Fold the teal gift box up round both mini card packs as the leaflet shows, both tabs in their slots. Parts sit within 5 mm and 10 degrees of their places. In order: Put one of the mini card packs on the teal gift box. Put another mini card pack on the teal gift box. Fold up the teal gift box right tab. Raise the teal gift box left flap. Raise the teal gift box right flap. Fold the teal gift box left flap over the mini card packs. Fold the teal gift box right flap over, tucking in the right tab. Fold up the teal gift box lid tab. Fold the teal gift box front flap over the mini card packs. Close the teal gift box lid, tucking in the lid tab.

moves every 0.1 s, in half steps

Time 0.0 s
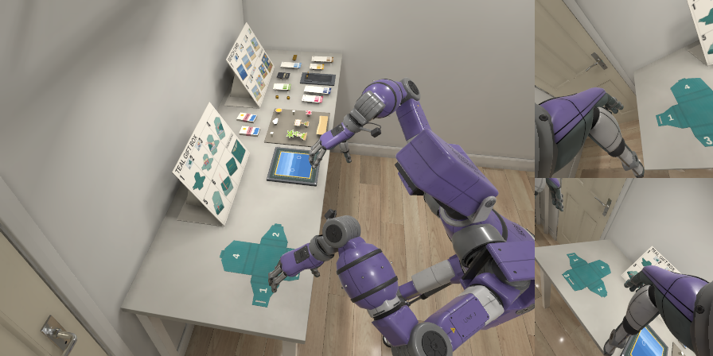C545 R543716484500600500401500485096t515488623i521606624m504606625r487607622e611694544 L509729387500600500599500515096t515512623i521394624m504394625r487393622e572709332

hold
Lm500502500
Li498500500m500519499r500511501
Li496500500m500544485r500542494
Li495500500m501555462r502564467
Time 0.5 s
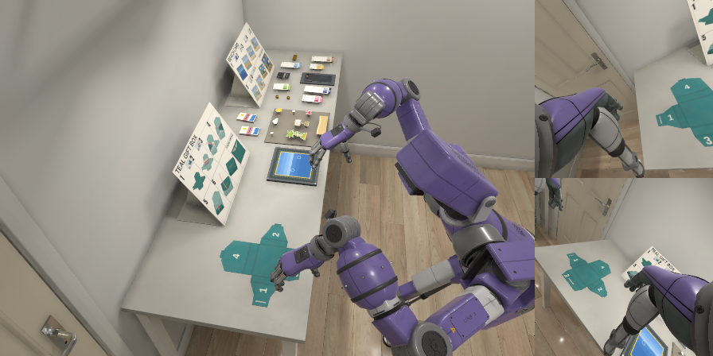C545 R543716484500600500401500485096t515488623i521606624m504606625r487607622e611694544 L509729387500600500599500515086t515512623i518395624m504427618r487422620e572709332

Lm502541456r503551448
Li498500500m502518469r502524455
Lm501504487r501503476
Lm500501493r500500492
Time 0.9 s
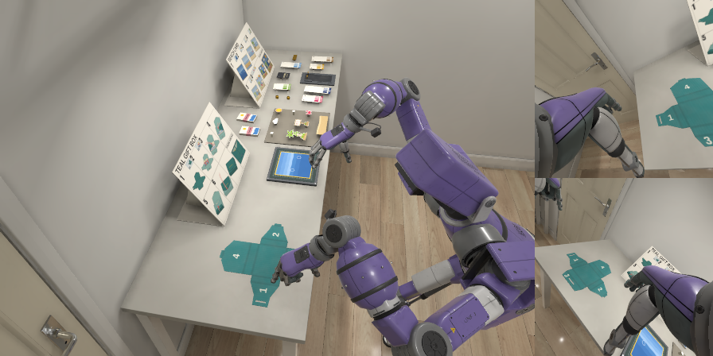C545 R543716484500600500401500485096t515488623i521606624m504606625r487607622e611694544 L509729387500600500599500515072t515512623i516395624m506456579r490460569e572709332

Lr500499496
Rm500498500
Ri498500500m500481499r500489501
Ri496500500m500456485r500458494
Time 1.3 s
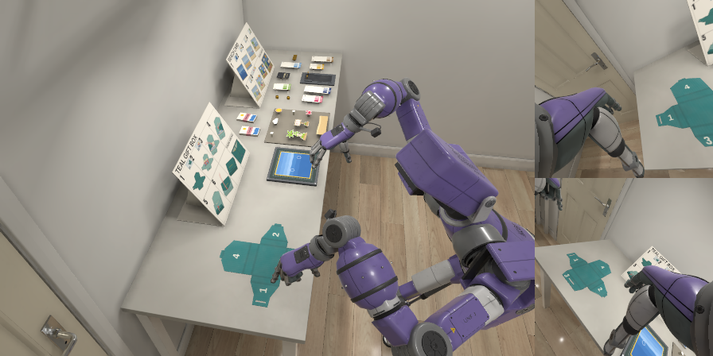C545 R543716484500600500401500485096t515488623i521606624m504601625r487604622e611694544 L509729387500600500599500515072t515512623i515394624m506457575r490459566e572709332

Ri495500500m502445462r502437467
Rm502459456r503449447
Ri498500500m502482469r502477457
Rr501496479
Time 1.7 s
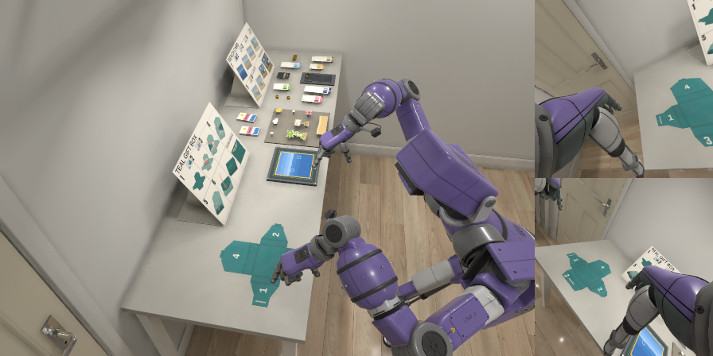C545 R543716484500600500401500485071t515488623i516604624m506544580r490540572e611694544 L509729387500600500599500515072t515512623i515394624m506457575r490459566e572709332

Rm500499493r500499493
Rr500500495
hold
B501497498
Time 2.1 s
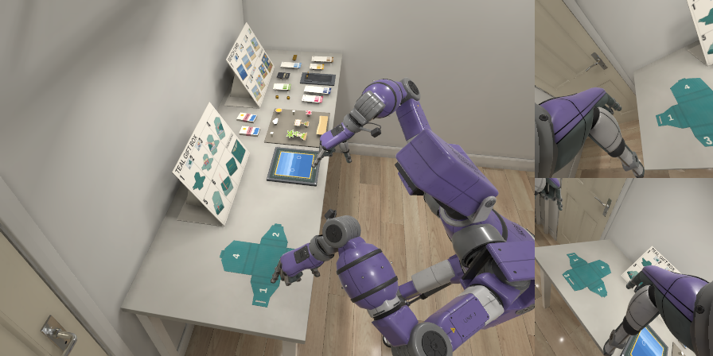C545 R543716484500600500401500485072t515488623i516605624m506544575r490540567e611694544 L509729387500600500599500514072t515512623i515394624m506457575r490459566e572709332

B503494496
B504491494
B505488492
B506486491
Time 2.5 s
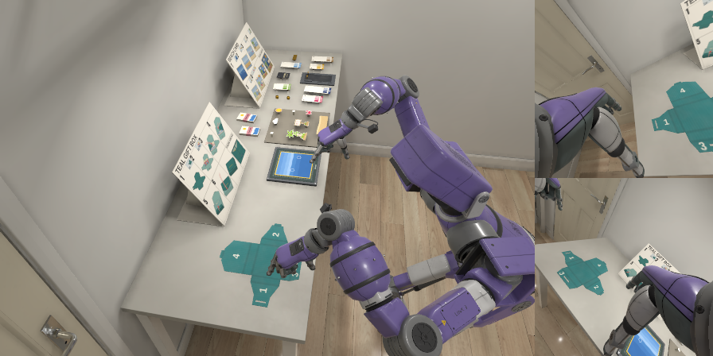C545 R542716490500600500401500487072t515488623i516605624m506544575r490540566e611694548 L506729394500600500599500513072t515512623i515394624m506457575r490459566e568709336

B507483489
B509481487
B510478485
B510476484
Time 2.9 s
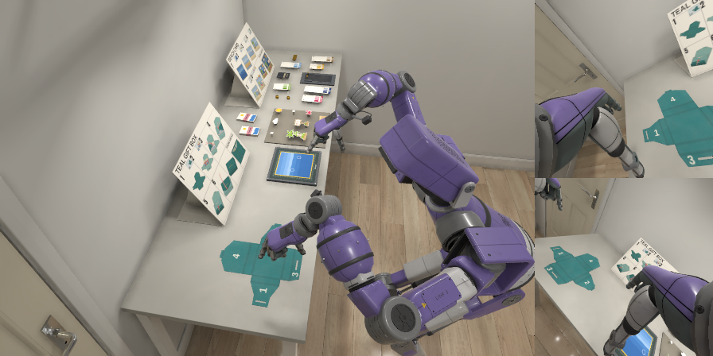C545 R540716503500600500400500491072t515488623i516605624m506544575r490540566e611694557 L499729408500600500600500509072t515512623i515394624m506457575r490459566e560709347

B511473482
B512471480
B513469479
B514468479
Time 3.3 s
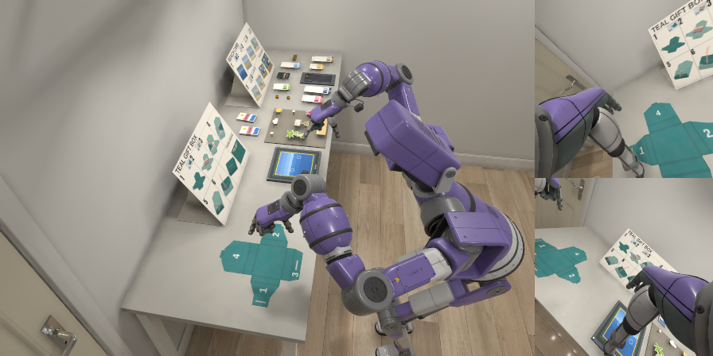C545 R537717521500600500400500497072t515488623i516605624m506544575r490540566e612694571 L492729428500600500600500503072t515512623i515394624m506457575r490459566e549709364

B515466478
B515464476
B516462475
B516462474
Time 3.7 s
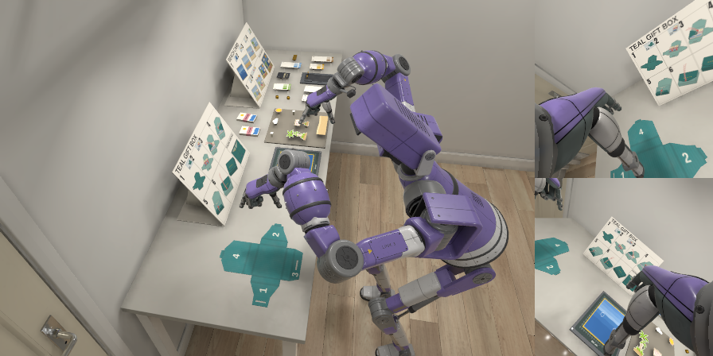C545 R536716543500600500400500504072t515488623i516605624m506544575r490540566e613694587 L484729454500600500600500495072t515512623i515394624m506457575r490459566e536709385

B516461474
B517460473
B517459473
B517459472
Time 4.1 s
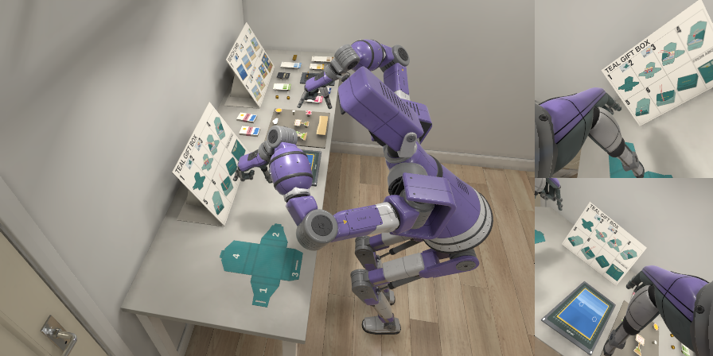C545 R536716568500600500401500513072t515488623i516605624m506544575r490540566e617694606 L477729484500600500599500487072t515512623i515394624m506457575r490459566e524709410

B517459472
B517459473
B517458473
B517460473
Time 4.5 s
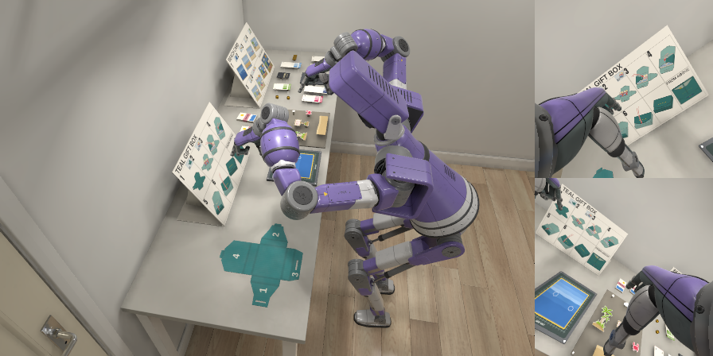C545 R539716593500600500402500521072t515488623i516605624m506544575r490540566e622694624 L473729514500600500598500479072t515512623i515394624m506457575r490459566e514709437

B517460473
B516462475
B515463475
B515464475
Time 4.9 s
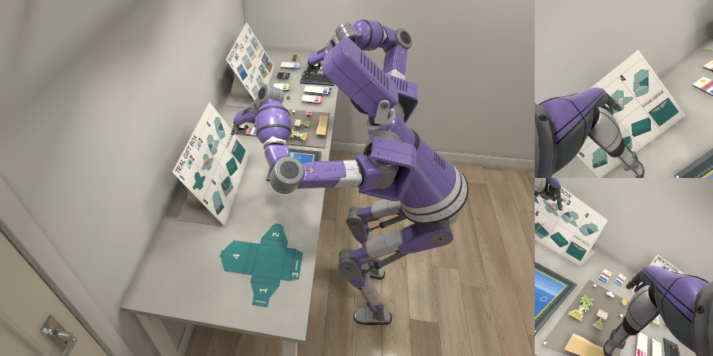C545 R543716617500600500404500528072t515488623i516605624m506544575r490540566e628694641 L471729543500600500596500472072t515512623i515394624m506457575r490459566e506709463

B515465477
B514466478
B513468479
B512471480
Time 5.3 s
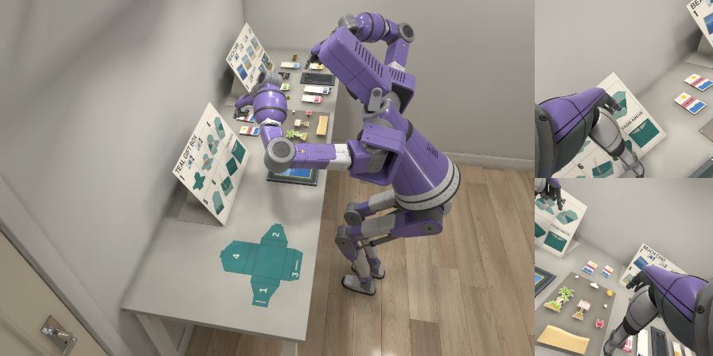C545 R548717637500600500406500534072t515488623i516605624m506544575r490540566e635694656 L471729567500600500594500466072t515512623i515394624m506457575r490459566e501709486

B512473482
B511475483
B510478485
B509480486
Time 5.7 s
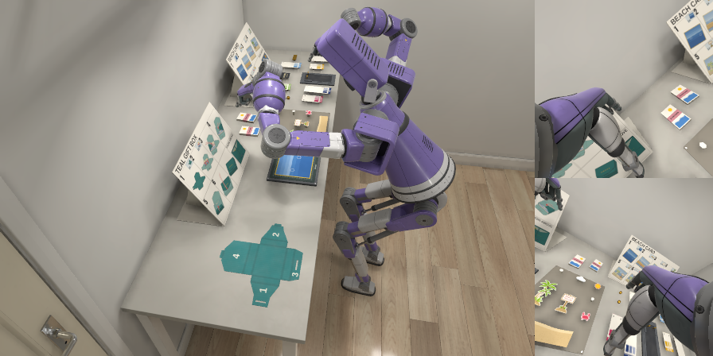C545 R552717651500600500408500539072t515488623i516605624m506544575r490540566e641694666 L473729586500600500592500461072t515512623i515394624m506457575r490459566e498709504

B507483489
B506485490
B505488492
B504491494
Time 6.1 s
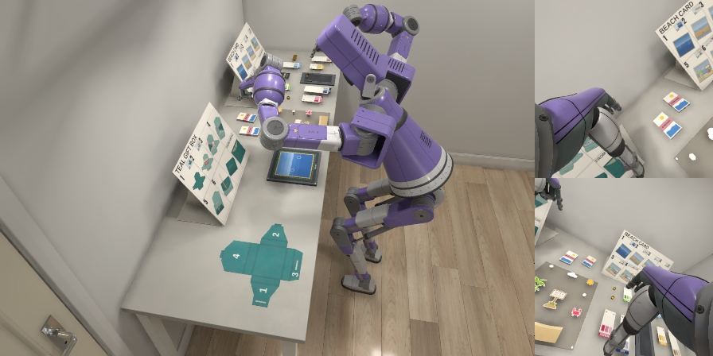C545 R555717659500600500409500541072t515488623i516605624m506544575r490540566e644694672 L474729596500600500591500459072t515512623i515394624m506457575r490459566e497709514

B503494496
B502496497
hold
hold
